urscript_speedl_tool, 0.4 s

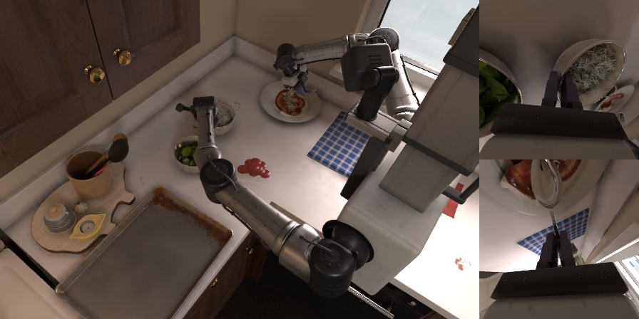R 313 930 1108, 50 87 0, 57 -33 76, 8. L -54 1016 971, 2 92 39, 46 -36 82, 10. Base. Camera 1996, 6 78 62, 100 -7 0

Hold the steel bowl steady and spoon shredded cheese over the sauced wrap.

speedl(in_tool([0.040, -0.006, -0.016, 0.47, 0.53, -0.01]), a=5) # right
rq_move(254) # right
speedl(in_tool([0.000, 0.000, 0.000, 0.00, 0.00, 0.00]), a=5) # left
rq_move(231) # left
set_base([0.000, 0.000, 0.000])
